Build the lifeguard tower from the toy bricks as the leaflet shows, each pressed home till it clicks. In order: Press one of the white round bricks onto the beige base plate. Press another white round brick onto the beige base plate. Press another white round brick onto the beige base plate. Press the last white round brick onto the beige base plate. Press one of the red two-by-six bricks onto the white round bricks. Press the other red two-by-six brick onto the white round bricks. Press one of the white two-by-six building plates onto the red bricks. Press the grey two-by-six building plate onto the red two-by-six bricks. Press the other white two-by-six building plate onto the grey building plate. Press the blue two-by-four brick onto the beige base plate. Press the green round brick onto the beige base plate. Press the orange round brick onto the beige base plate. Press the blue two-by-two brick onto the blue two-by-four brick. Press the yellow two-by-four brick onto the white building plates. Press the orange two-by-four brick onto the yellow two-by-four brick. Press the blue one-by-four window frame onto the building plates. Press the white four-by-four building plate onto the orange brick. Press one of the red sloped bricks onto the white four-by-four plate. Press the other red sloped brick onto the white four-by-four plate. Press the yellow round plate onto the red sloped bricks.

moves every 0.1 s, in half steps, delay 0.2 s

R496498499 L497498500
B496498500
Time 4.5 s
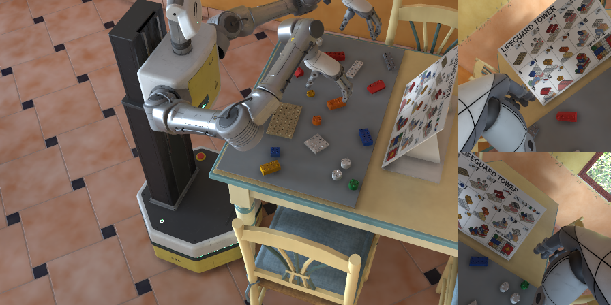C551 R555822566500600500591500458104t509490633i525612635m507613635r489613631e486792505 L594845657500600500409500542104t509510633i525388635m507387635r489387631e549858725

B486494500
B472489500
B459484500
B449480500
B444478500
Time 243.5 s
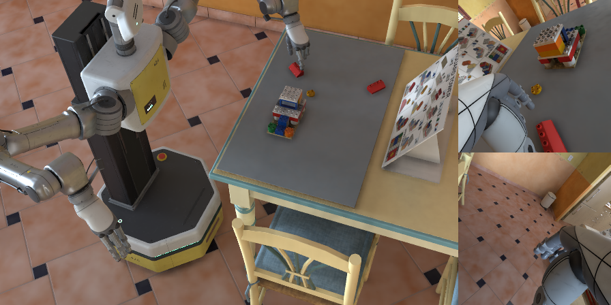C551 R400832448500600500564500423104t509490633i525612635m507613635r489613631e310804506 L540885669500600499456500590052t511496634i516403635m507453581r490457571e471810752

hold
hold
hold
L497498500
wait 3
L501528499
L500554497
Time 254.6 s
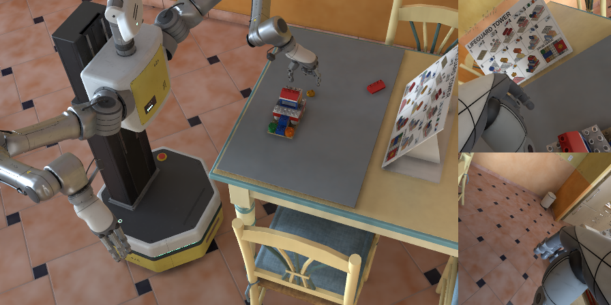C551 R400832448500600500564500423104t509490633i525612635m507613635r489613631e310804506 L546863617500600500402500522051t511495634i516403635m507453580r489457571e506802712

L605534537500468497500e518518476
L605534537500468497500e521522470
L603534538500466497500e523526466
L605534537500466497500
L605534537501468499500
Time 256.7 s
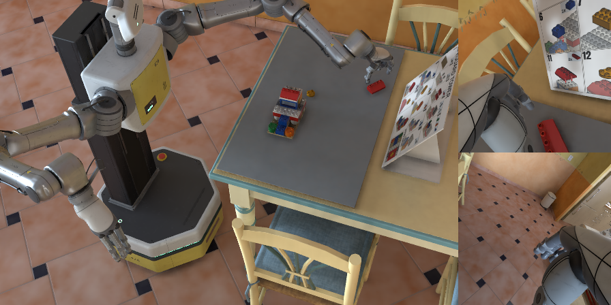C551 R400832448500600500564500423104t509490633i525612635m507613635r489613631e309805506 L614885640500600500413500451052t511496634i516403635m507453580r489457571e521822683

L499554501
L499538501
L499520501
L497510503
hold
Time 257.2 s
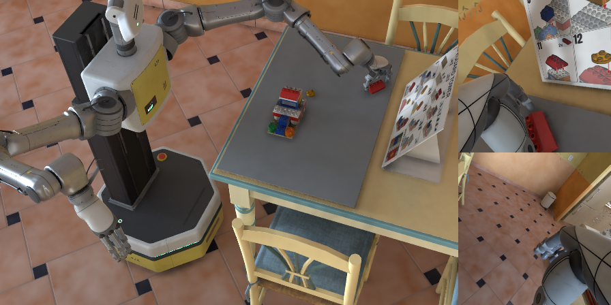C551 R400832448500600500564500423104t509490633i525612635m507613635r489613631e309804506 L614895639500600500413499451052t511496634i516403635m507453580r489457571e521828682

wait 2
Lt501496500i500504500
Lt501495500i500505500
Lt501495500i500505500
Lt501495500i500505500
Lt501495500i500505500
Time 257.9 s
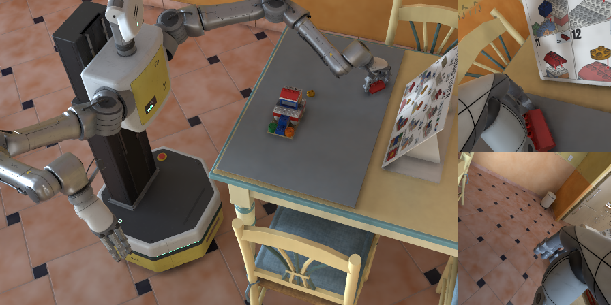C551 R400832448500600500564500423104t509490633i525612635m507613635r489613631e309805506 L614896639500600500413500451045t512491634i516407635m507453580r489457571e521829682

Li500505500
Lt501496500i500505500
Lt500489499i501512499m500500499r500500499
Lt501476497i502524497m500500496r500500497
Lt503465493i504534492
L499496501t502465493m500500497r500500497
L499488501t503464492i504534492m500500497r500500497e500490492
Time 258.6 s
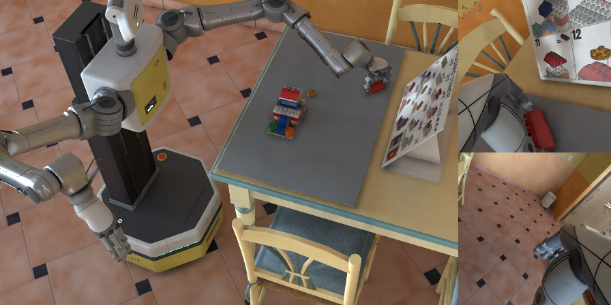C551 R400832448500600500564500423104t509490633i525612635m507613635r489613631e309804506 L614896639500600500413500451038t512487634i516413635m507453577r489457569e521829682

L499476501t503464492i503534492m500500497r500500497
L497464503t503465492m500500497r500499497
L499452501t503465492m500500497r500499497
L500446503t503465492m500500497r500499497
L500454503t503465492m500500497r500499497
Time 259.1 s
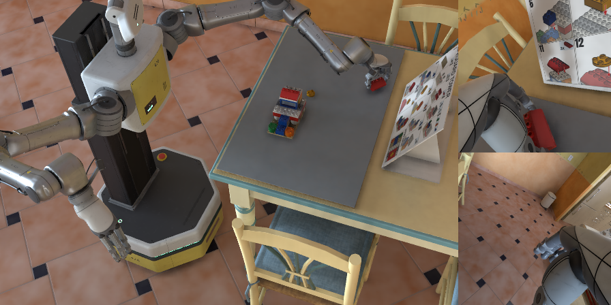C551 R400832448500600500564500423104t509490633i525612635m507613635r489613631e309805506 L614891639500600500413500451037t513486634i518413635m507453573r489456565e521826682

L497476503t503465492m500500497
L497494503t503465492m500499498r500499498
Lt504465492m500499498r500499499
Lt504465492
L493496501500510500500t504465492
L482492499500524500500t504465492r500499500
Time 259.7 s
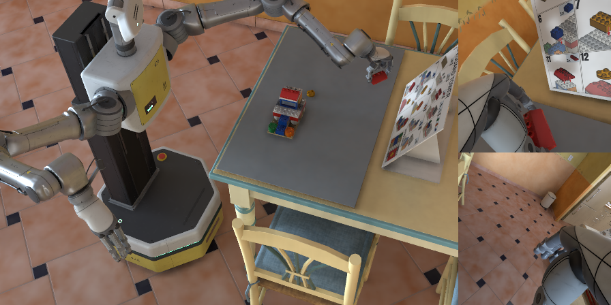C551 R400832448500600500564500423104t509490633i525612635m507613635r489613631e309805506 L614884639500600500413500451037t513486634i518413635m507452568r489454561e521822682

L473490499500534500500t504465492
L470490496500540500500t504465492e489486548
L470490496499540501500t504465492e487482544
L472490494499540501500t504465492
L473490496497540500500t505465492
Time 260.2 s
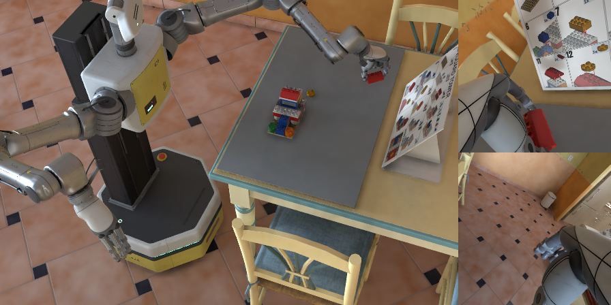C551 R400832448500600500564500423104t509490633i525612635m507613635r489613631e309805506 L610883638500600501404500471037t513486634i518413635m507451567r489453560e519820691

L472490497497540500500t505465492
L472488497499538501500t505465492
L470490496499538501500t505465492
L470490496499540501500t505465492
L470490496499540501500t505465492
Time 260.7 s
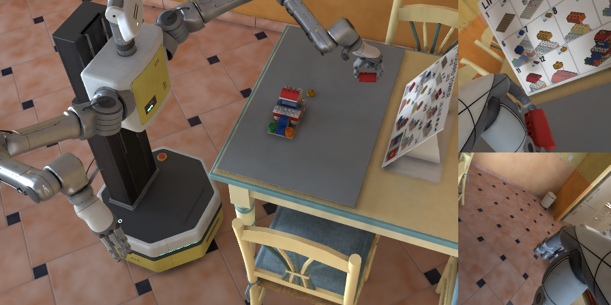C551 R400832448500600500564500423104t509490633i525612635m507613635r489613631e309804506 L603880636500600500400500506037t513486634i518413635m507451567r489453560e515817702

L472490497499540501500t505465492
L472490497500540500500e489490520
L472490497500538500500
L470490496499538501500
L470490496499538501500
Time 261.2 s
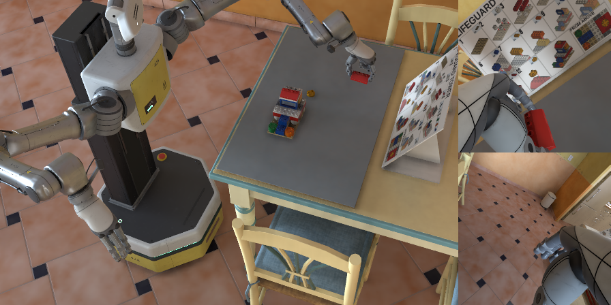C551 R400832448500600500564500423104t509490633i525612635m507613635r489613631e309804506 L595878635500600501409500541037t513486634i518413635m507451567r489453560e511815710

L472488494499540501500
L472490497499540501500
L472490497499540501500
L470490496499538501500
L472490494499538501500
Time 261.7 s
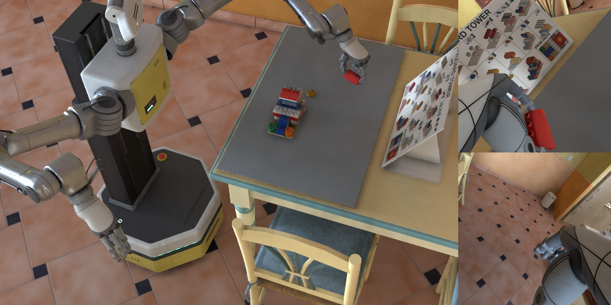C551 R400832448500600500564500423104t509490633i525612635m507613635r489613631e309804506 L588876633500600500429500570037t513486634i518413635m507451567r489453560e509814714

L472490494500540500500
L470490496500540500500e504504496
L472490497500538503500e504502493
L472488497500538503500
L470490496500540503500
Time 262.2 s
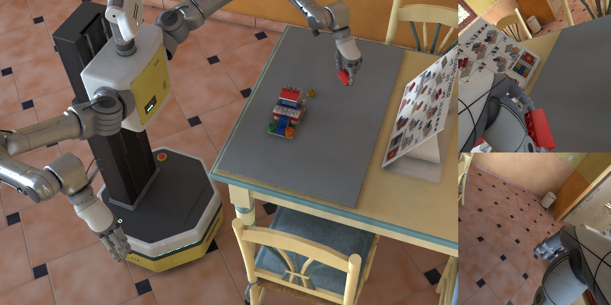C551 R400832448500600500564500423104t509490633i525612635m507613635r489613631e309804506 L581874631501600500458500591037t513486634i518413635m507451567r489453560e509815716

L470490496500540500500
L470490496500540500500
L472488494500540503500
L472490494500540503500
L470492496501538501500
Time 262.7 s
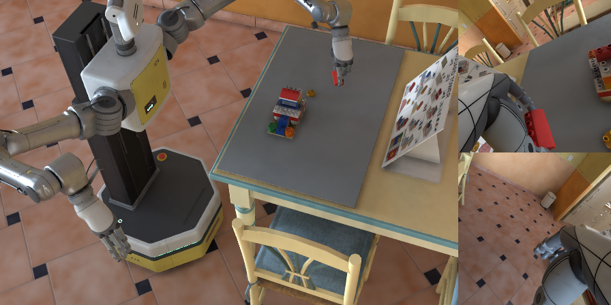C551 R400832448500600500564500423104t509490633i525612635m507613635r489613631e309804506 L574871630501600500492500600037t513486634i518413635m507451567r489453560e510817714

L470490496501538501500e511504477
L472488497501540501500e511502475
L473490496499540501500e513504473
L472490494499538501500t508465492i502534492e513502473
L470490496501538501500
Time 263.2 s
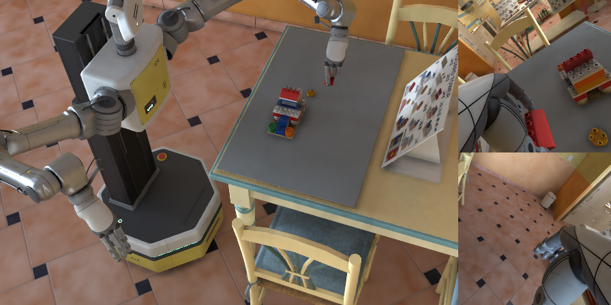C551 R400832448500600500564500423104t509490633i525612635m507613635r489613631e309804506 L566869628500600500527500596037t513486634i518413635m507451567r489453560e512819710

L470490496501540501500t508465492
L470490496501540501500t508465492i502534492
L473490496500538500500t508465492
L472490497500538500500t508465492
L472490497501540501500t508465492
